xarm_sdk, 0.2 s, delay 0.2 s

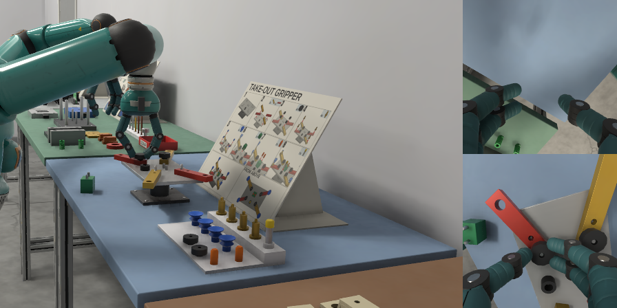R 447 1 950, 0 1 -100, 100 -8 0, 17, tips 0 -17 146, 12 16 147, -12 18 147. L 392 335 1005, 0 0 -100, -78 -63 0, 41, tips 0 30 145, 12 -29 146, -12 -29 146. Base. Camera 250 -1367 1217, 29 94 -19, 96 -29 5
right.set_servo_cartesian([447.0, 1.1, 949.9, 180.0, -0.3, 85.2])
right.set_gripper_position(116)
right.move_thumb(0.0, -17.2, 145.7)
right.move_index(11.5, 16.1, 147.0)
right.move_middle(-11.5, 18.1, 146.5)
left.set_servo_cartesian([391.5, 334.8, 1004.7, 179.9, 0.2, -51.1])
left.set_gripper_position(279)
left.move_thumb(0.0, 29.8, 145.3)
left.move_index(11.5, -28.8, 146.2)
left.move_middle(-11.5, -28.5, 146.4)
base.move(0.0, 0.0, 0.0)

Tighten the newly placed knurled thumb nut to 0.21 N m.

right.set_servo_cartesian([447.9, 1.9, 950.9, 180.4, -0.5, 48.1])
right.set_gripper_position(13)
right.move_thumb(0.0, 4.8, 135.7)
right.move_index(11.5, -0.2, 140.9)
right.move_middle(-11.5, 0.1, 139.5)
left.set_servo_cartesian([391.8, 334.6, 1004.8, 179.9, 0.2, -51.2])
left.set_gripper_position(278)
left.move_thumb(0.0, 29.3, 145.8)
left.move_index(11.5, -29.0, 146.2)
left.move_middle(-11.5, -27.9, 146.7)
